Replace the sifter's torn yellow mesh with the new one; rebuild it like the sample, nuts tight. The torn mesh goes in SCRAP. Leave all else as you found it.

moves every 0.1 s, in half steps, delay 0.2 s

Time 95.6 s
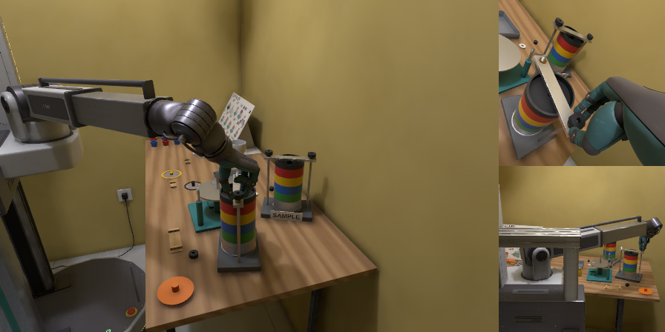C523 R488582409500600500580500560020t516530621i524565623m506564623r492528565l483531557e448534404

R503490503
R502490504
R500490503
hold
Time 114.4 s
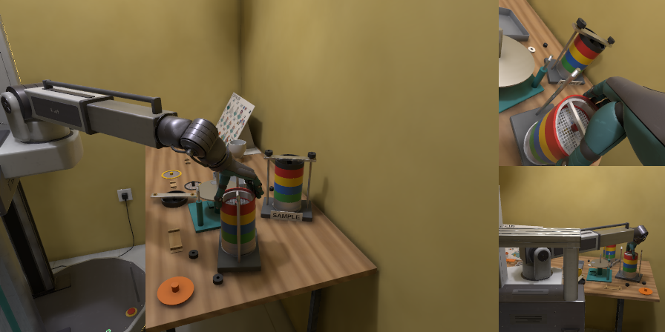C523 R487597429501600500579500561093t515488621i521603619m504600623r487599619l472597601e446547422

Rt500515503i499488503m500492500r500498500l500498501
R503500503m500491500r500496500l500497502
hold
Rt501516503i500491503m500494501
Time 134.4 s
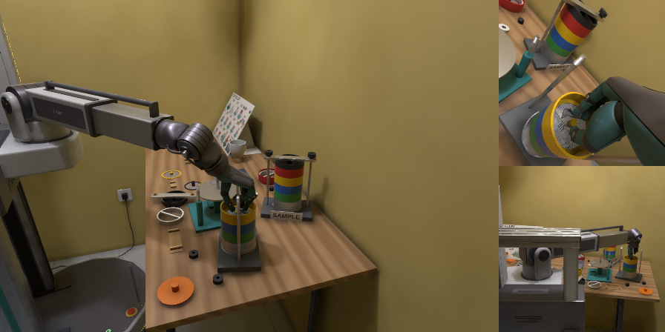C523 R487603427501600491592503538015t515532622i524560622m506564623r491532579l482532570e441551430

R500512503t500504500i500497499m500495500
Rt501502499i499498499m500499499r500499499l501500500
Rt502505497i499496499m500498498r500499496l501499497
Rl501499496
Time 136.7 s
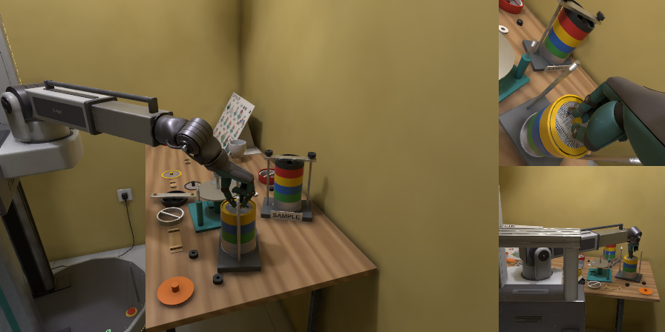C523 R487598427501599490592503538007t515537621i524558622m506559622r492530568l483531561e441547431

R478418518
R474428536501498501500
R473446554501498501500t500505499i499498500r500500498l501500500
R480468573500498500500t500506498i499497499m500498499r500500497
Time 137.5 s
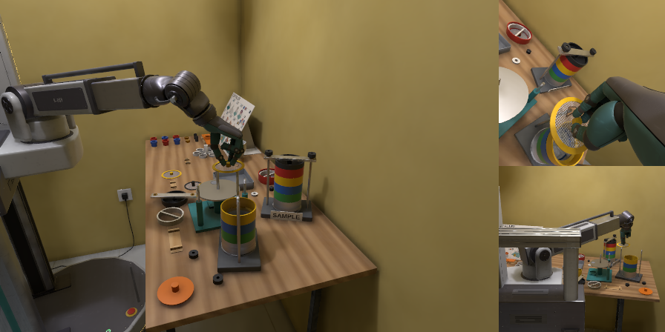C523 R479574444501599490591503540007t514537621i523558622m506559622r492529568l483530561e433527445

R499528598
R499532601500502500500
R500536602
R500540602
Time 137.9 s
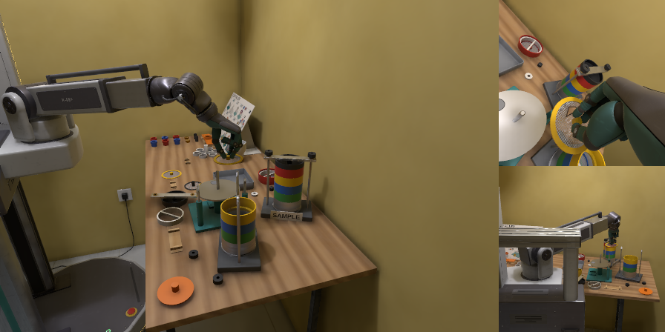C523 R478579465501599490591503540006t514537621i523558622m506559622r492529567l483531559e430531463

R500544599
R500546596r499500498
R501550595501502501500
R501556592
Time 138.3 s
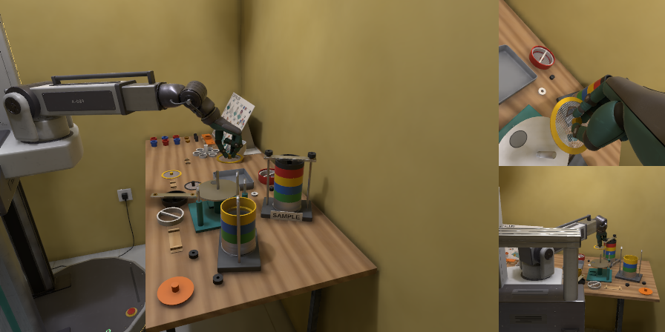C523 R478587487501599490592503539006t514537621i523558622m506559622r492529566l483531559e429538482

R498560589
R498564584
R499568582
R499574579501502499500
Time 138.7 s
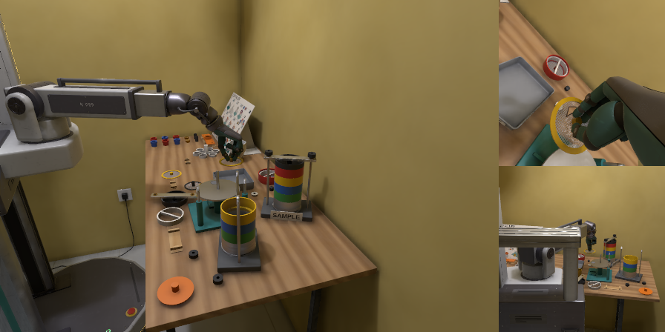C523 R478599507500599490592504538006t514537621i523558622m506559622r492529566l483531559e429548498

R500576578
R502574576
R503568572
R501554559
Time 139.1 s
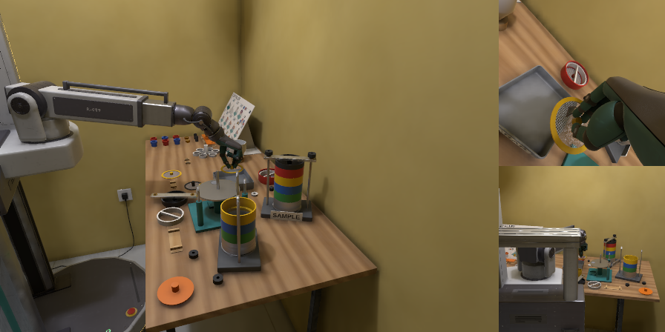C523 R477615524501600490593503537006t514537621i523558622m506559622r492529566l483531559e428561513

R503536542
R503518524
hold
R500500500
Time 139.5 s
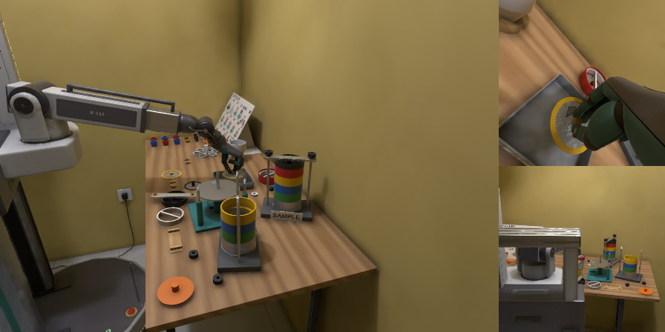C523 R478627537501600490593503538006t514537621i523558622m506559622r492529566l483531559e429571524

hold
hold
hold
R503516500
R503532500
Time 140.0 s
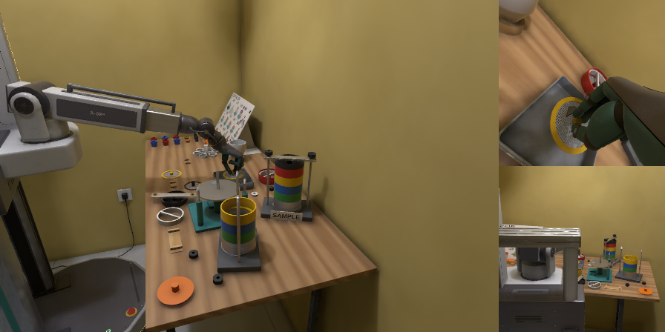C523 R478627538501600490593503538006t514537621i523558622m506559622r492529566l483531559e429571524

R503540500
R501542499
R501534499
R500522500
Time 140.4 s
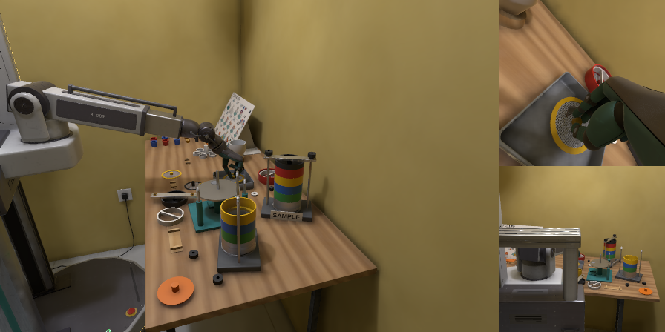C523 R478633538501600490593503538006t514537621i523558622m506559622r492529566l483531559e430576524

R500512500
hold
hold
R501508501t500503500i500499500m500498500r500500499l500500501
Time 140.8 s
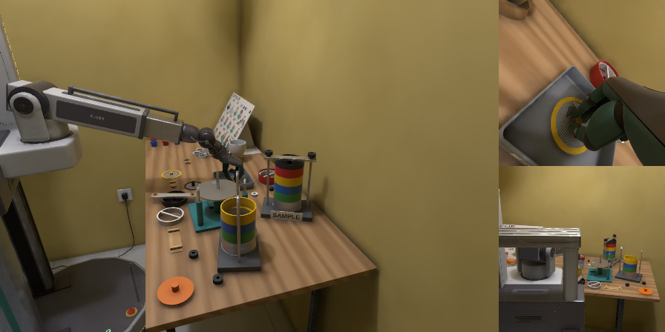C523 R478637538501600491593503538006t514537621i523558622m506559622r492529566l483531559e430580524

R501506501t500500501i500501500m500501500r500500501l500500501
Rt500499500r500500501l501500500
R500504500i500501500r500500499l501500500
R500492500t500498500i500501500m500501500r500500499
R500480500t500498500i500502500m500501500
R495472503500508500500t500494500i500506500m500506500r499500500l500500501
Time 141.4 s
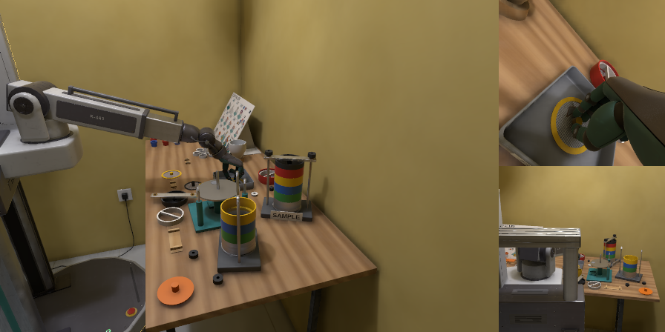C523 R478637538501600491593503538009t514536621i524559622m506561623r492529567l483530559e430580524

R485472508500516500500t501492500i500508501m500507500r500500503l500500502
R474472511499526501500i500507501l500501508
R465474512499532501500r499503506l500501506
R460476515500536500500r499502506
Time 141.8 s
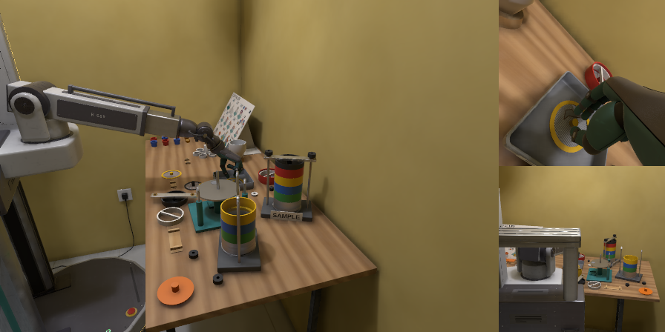C523 R475631539500600490595503530021t514530621i524566622m506567623r492529568l483530560e427575526

R458478517499538499500t500499501r499502505l500501502
R456482517499538499500l500501502
R454486518500536500500r500500502l500501502
R452492518501536501500r500500502l500501505
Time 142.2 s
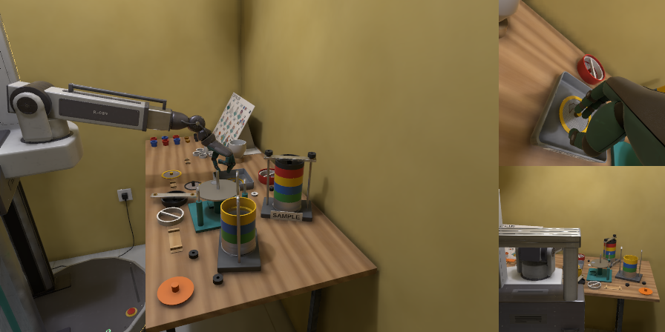C523 R466626542498599490600503503026t515527622i524568623m506568623r491531575l482531565e418571534

R449496519500538500500r500500502
R447500517499538501500
R446502519499538501500
R446504519500538500500
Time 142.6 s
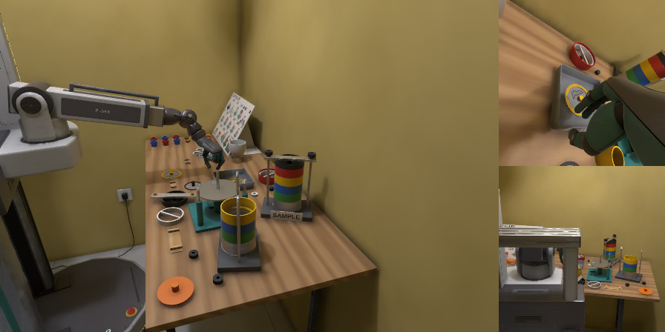C523 R455625546496600491597502475026t515527622i524568623m506568623r491531578l482532569e408569542

R445506520501536501500
R445508520500536503500
R445508520500538503500
R444510517501538501500
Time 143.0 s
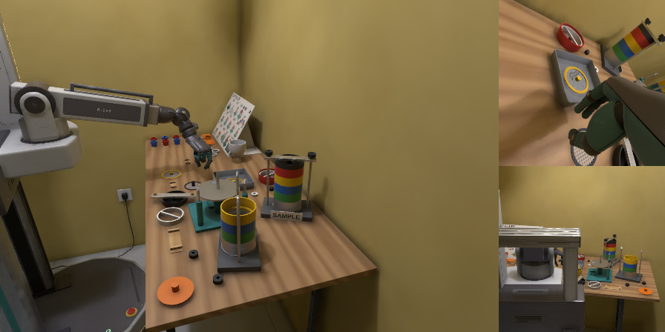C523 R443625550493600493586502449026t515527622i524568623m506568623r491531578l482532570e400569551

R446512516501536501500
R447512517500536503500
R449512519500538503500
R449512519500538503500
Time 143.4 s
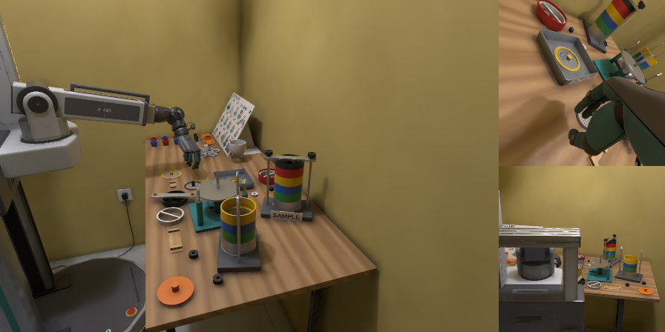C523 R430627554492600496569502428026t515527622i524568623m506568623r491531578l482532570e394570558

R449512516500538503500
R449512516500538503500
R450512517500536503500
R451512516500536503500
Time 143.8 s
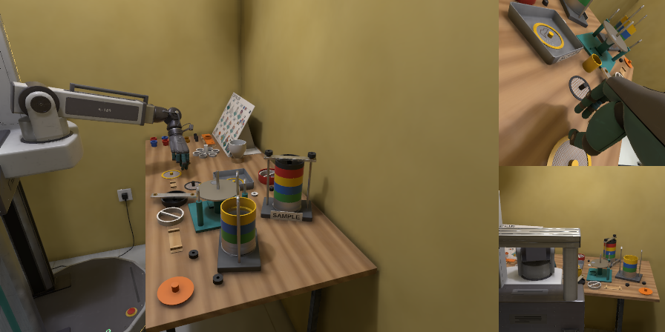C523 R419629557491600498546502411026t515527622i524568623m506568623r491531578l482532570e389572565

R453510514501536501500
R462508512501528501500
R474506509502520504500
R486504504
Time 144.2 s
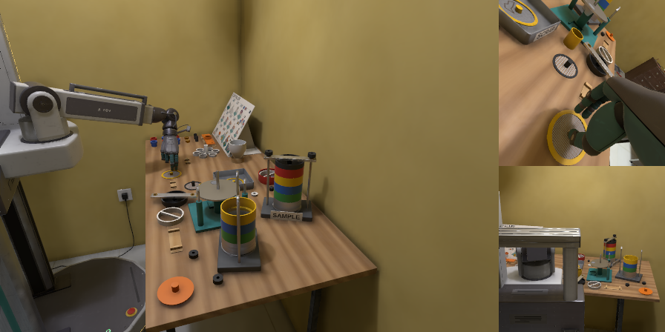C523 R408631561492600500521502402026t515527622i524568623m506568623r491531578l482532570e386574570

hold
hold
R503500500500500500500
hold
R503502500t500503500i500499500m500499500
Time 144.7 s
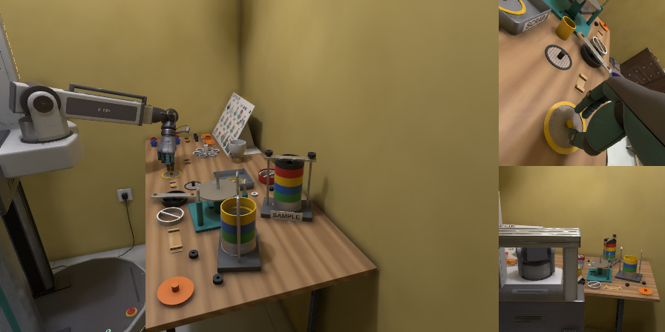C523 R405632562491600501515502401026t515527622i524568623m506568623r491531578l482532570e385574571

R501510499t500506500i500496500m500496500
R501518499
R501522499t500505500i500495500m500496500
R501524499t500505499i500495499m500496500
R501524499503500500500i500495499m500496500
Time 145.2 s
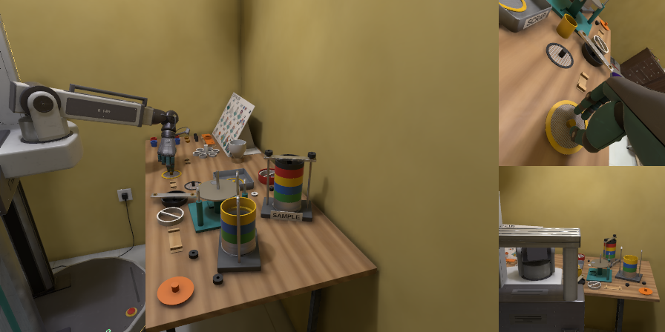C523 R405634562490600501515502401018t515532622i524565623m506565623r491531578l482532570e385576571

R501520499t500504500m500496500
R501512499i500499500m500496500
Rt500498500m500496500
Rm500501500
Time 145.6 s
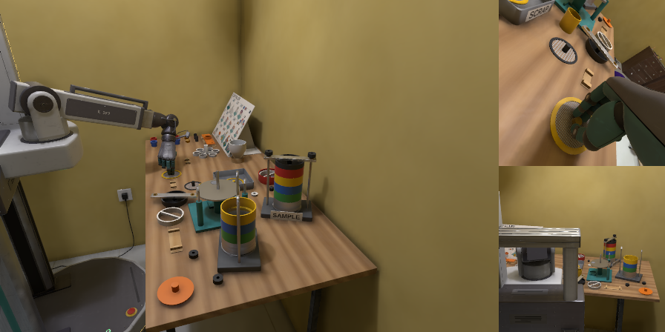C523 R405638561491600502515503401009t515536622i524560622m506560623r491531578l482532570e385579571

Ri500499500m500501500
Ri500499500
R501504501i500499500
R501500501t500502500i500501500m500499500
Rt501506499i500499500m500497499r500499496l501500498
Rt501507498i500498500m500496499l501499496
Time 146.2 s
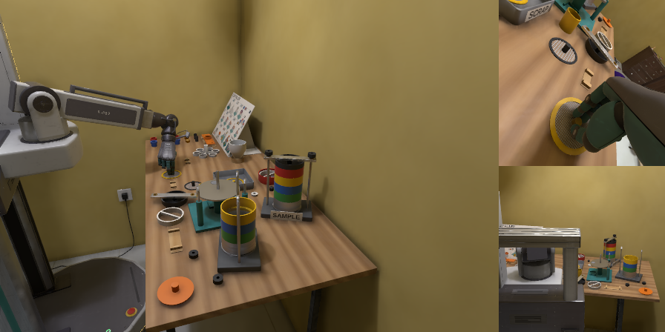C523 R405638561491600502515503401010t515534621i524559622m506560623r491531578l482532570e385579571

Rt501507498i499497499r500499496
Rm500496498r500499496l501499496
Ri499497499r500499496l501499496
Rr500499496
R501500499m500496499r500499496l501500497
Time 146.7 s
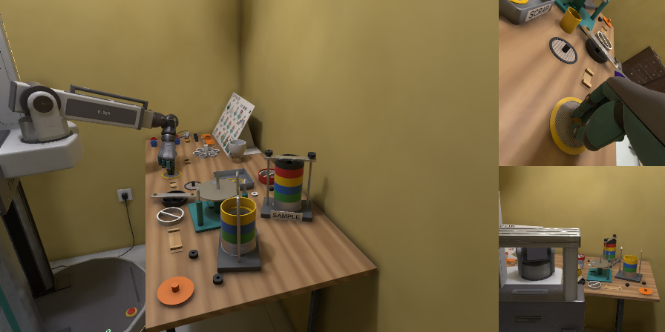C523 R405638561491600502515503401007t515537621i523559622m506558623r491530575l483531565e385579571

R503500497r500499496l501500497
hold
Rr500499496
hold
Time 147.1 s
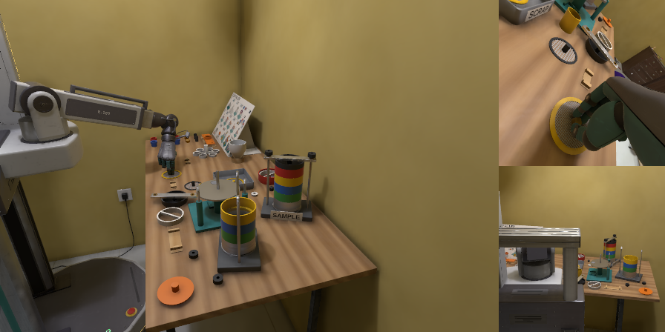C523 R405638561491600502515503401007t515536621i523559622m507558623r492529570l483531560e385579571

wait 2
R501496499
R501492499
R503488500
R504486498
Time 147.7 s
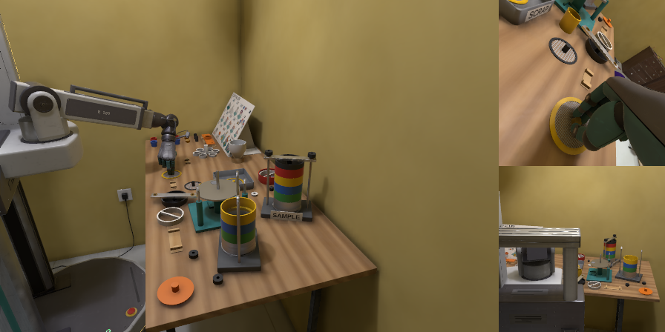C523 R405638561491600502515503401007t515536621i523559622m507558623r492528568l483530559e385579570

R507482495
R522472482500496500500
R538460467500492500500
R552452453500488500500
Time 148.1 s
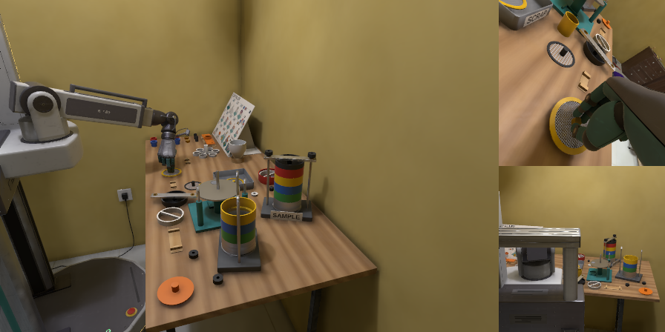C523 R405635561491600502515504401007t515536621i523559622m507558623r492528568l483530559e385576570

R562450442497486500500
R564450437499484499500
R567450434500484500500
R567452431500484500500
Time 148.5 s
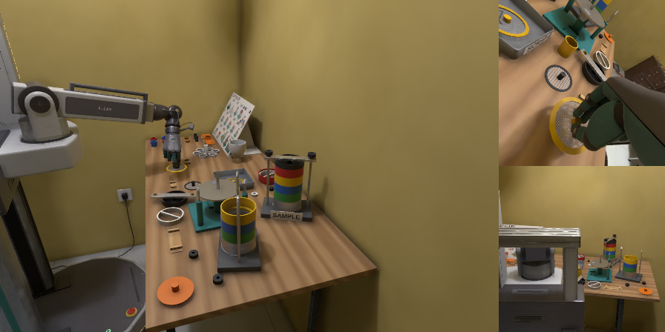C523 R415625551490599501523503403007t515536621i523559622m507558623r492528568l483530559e391568562

R568454429499482499500t499506498i500498500r500501498
R564454428499482499500
R562456427499480499500
R561456423499480499500
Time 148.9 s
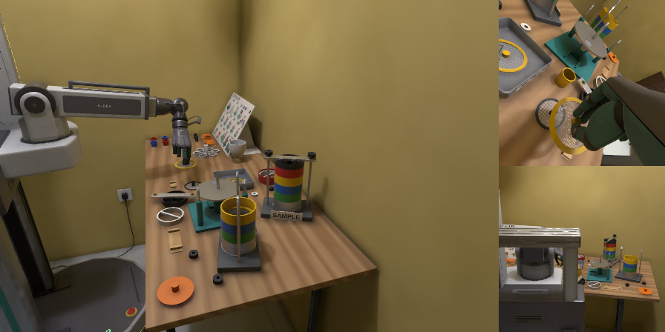C523 R429614536490599500535504406007t515536621i523559622m507558623r492528568l483530559e400560549

R558456420499480499500
R553458416499478499500t500506498r500500497
R549460415500476497500
R541462411500476497500
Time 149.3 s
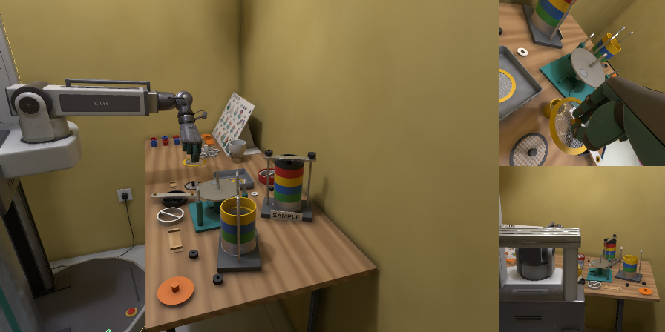C523 R442604520489599499548504412007t514536621i524558622m507558623r492529567l483531559e407552535

R536464409499474499500
R531468407499474499500
R527470406499474499500
R524472406499476499500
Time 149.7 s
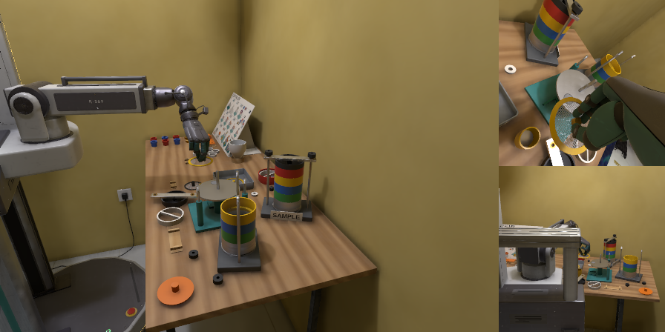C523 R451596500490599497563504423007t514536621i524558622m507558623r492529567l483531559e411545517

R523476408499476499500
R521476407499476499500
R521476404499478499500
R525478402499478499500
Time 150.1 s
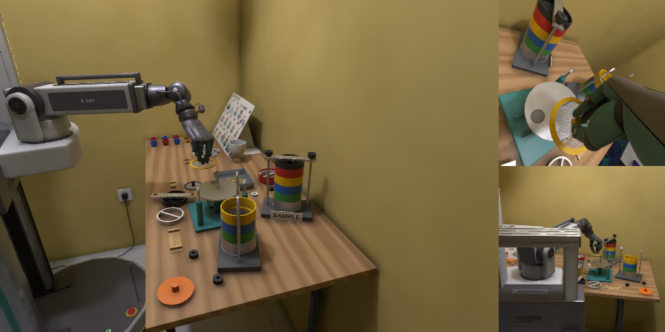C523 R456590480491600496576504436007t514536621i524558622m507558623r492529567l483531559e412540499

R528478402499478499500
R532480403500478500500
R537486404500478500500
R541494408499478499500
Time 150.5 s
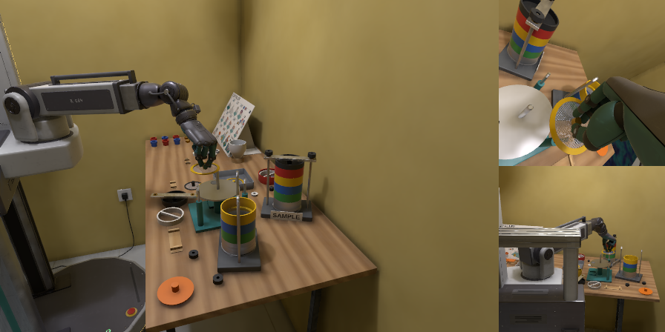C523 R461585459493600494586503450007t514536621i524558622m507558623r492529567l483531559e415536478

R546502415499476499500
R551514425499476499500
R556526437499476499500
R561540455500478500500
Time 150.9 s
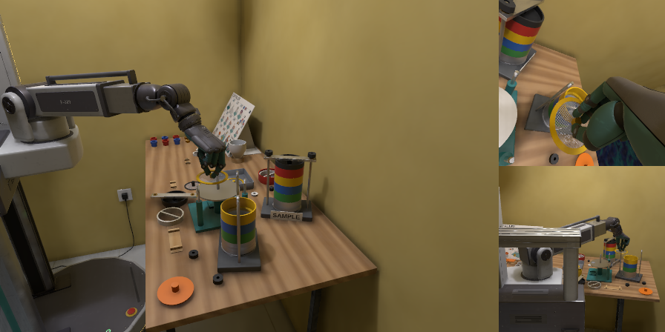C523 R470583438494600493594503465007t514536621i524558622m507558623r492529567l483531559e423534458

R562550472500480500500t501506498m499496498
R552548487499484499500
R534538498499490499500
R517520505499494499500
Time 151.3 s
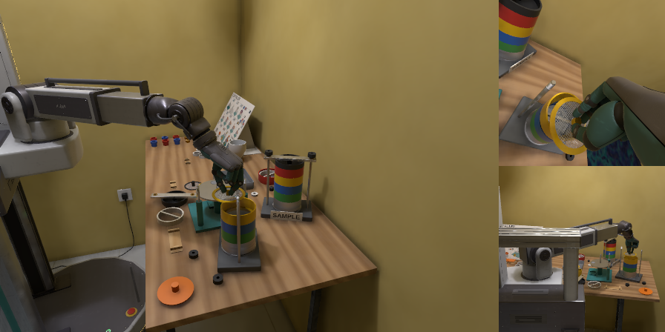C523 R482591427495600492598504482007t515536621i524558622m506558623r492529567l483531559e435541444

R506508505
R500502503500500500500
hold
hold
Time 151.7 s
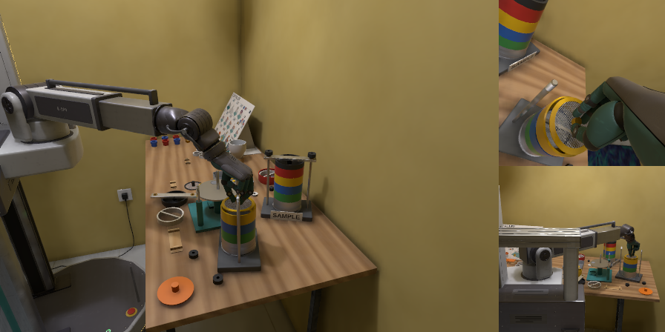C523 R487596427496600491599503487006t515537621i524559622m506557622r492529567l483531559e439546442

R501502501
R501504501503500500500
R501506501
R501506501503500500500
R501508501
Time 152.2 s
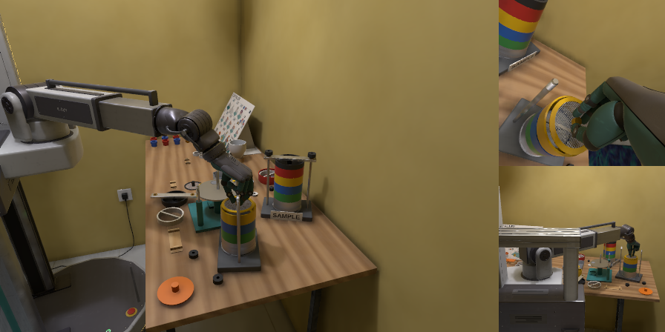C523 R487597427496600492599503487006t515537621i524559622m506557622r492529567l483531559e439546442

R501510501
R501510501
R501510501
R501510501
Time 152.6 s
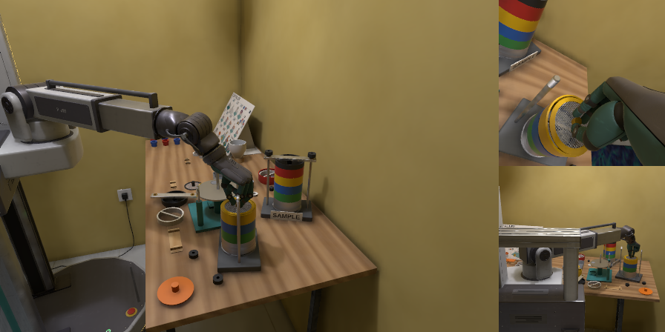C523 R487599427496600494599503487006t515537621i524559622m506557622r492529567l483531559e439548441

R501512501
R501512501
R500510503
R500510503
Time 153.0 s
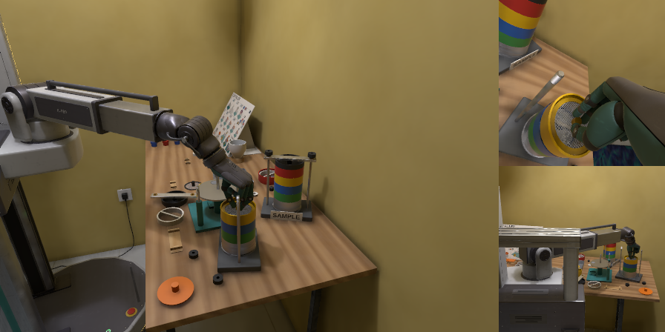C523 R487601427496600494599503487006t515537621i524559622m506557622r492529567l483531559e439550441

R501510501t500506498m500498499
R501510501
R501510501
R501510501
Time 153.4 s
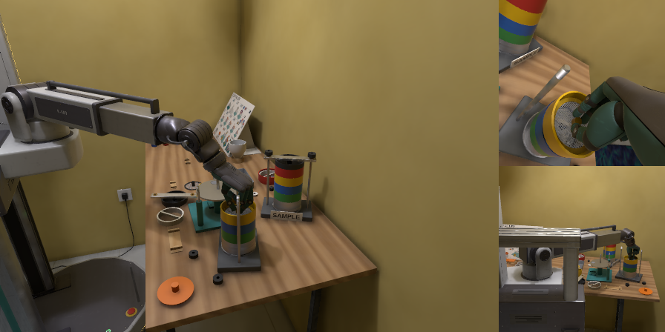C523 R487604427496600494599503487006t515537621i524559622m506557622r492529567l483531559e439552441

R501510501
R500510503
R500510503
R501500501
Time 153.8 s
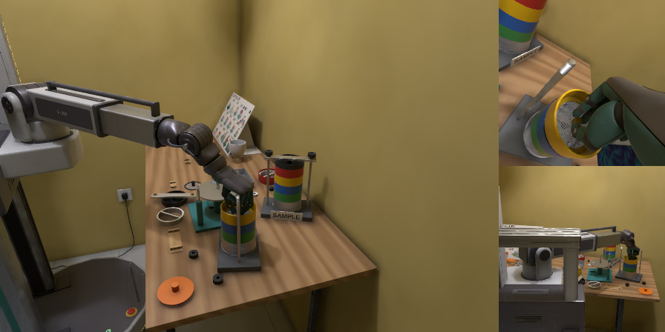C523 R487606427496600494599503487006t515537621i524559622m506558622r492529567l483531559e439554441

hold
hold
hold
hold
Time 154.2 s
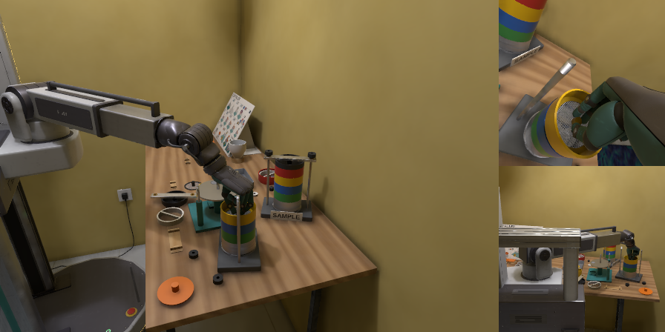C523 R487606427496600494599503487006t515537621i524559622m506558622r492529567l483531559e439554441

hold
Rt500503499m500499500r500500499l500500501
R501498501t500501500i500499500m500499500r500500499l500500501
Rt500499500i500501500m500501500r499500500l501500500
R501494501r499500500l501500500
R500484503t500499500i500502501m500502500r500500499
R500472503t500499500r500500499
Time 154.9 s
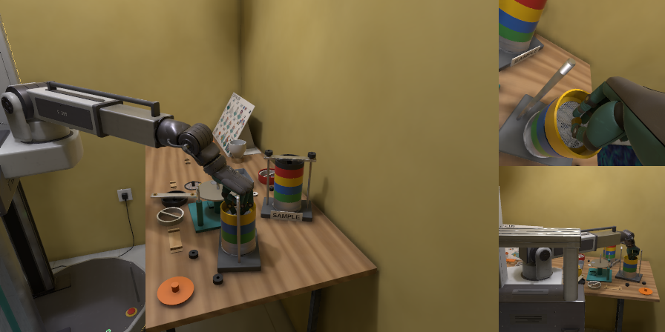C523 R487606427496600494599503487008t515536621i524559622m506558623r492529567l483530559e439553441

R501466501t500496500i500505501m500505500
R500464503t500492500i500508500m500508500r500500503l500500505
R488470508501492499500i500507500r499502505
R471476512501482499500r499501506l499502510
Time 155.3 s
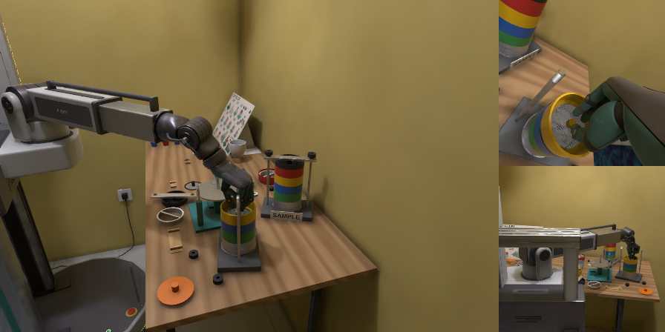C523 R487600427496600494599503487012t515534621i524562623m506561623r492529567l483530558e439549441

R452482518503474500500m501502500r499502505
R436484524503466500500t500499501r500501503
R426490526503462500500r500501503l500501503
R422498524503462500500l500501502
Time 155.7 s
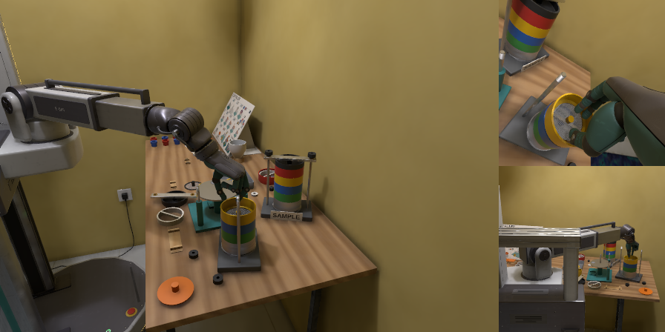C523 R481595429498600494600502499025t515528621i524568623m506568623r491530574l482531566e432545440

R421508526503462500500r500500502
R418516526503462503500l500500502
R417524528503462503500
R420530530503460503500
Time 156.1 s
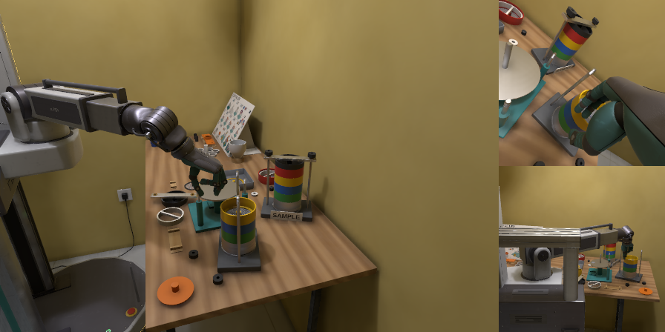C523 R464594434500600495596501527026t514527622i524569623m507568623r491531578l482532569e417544439

R423536533501460501500
R427542537501462501500
R435546544503462503500
R442548550503460503500
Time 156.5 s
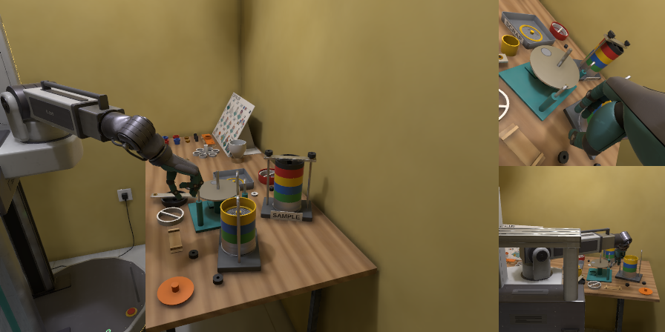C523 R447600440501600496585501553026t514527622i524569623m507568623r491531578l481532570e404549439

R451552555503460503500
R461554559503462503500
R470556561503462503500
R475556564503462503500
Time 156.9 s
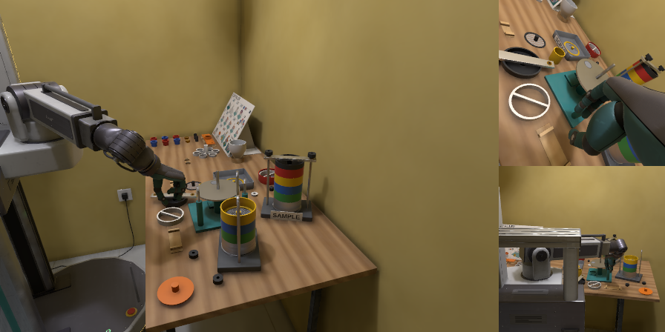C523 R434611450502600498566500575026t514527622i524569623m507568623r491531578l481532571e397558443

R480556565500462503500
R482554562500464503500
R486544549501470501500
R491530535501478501500
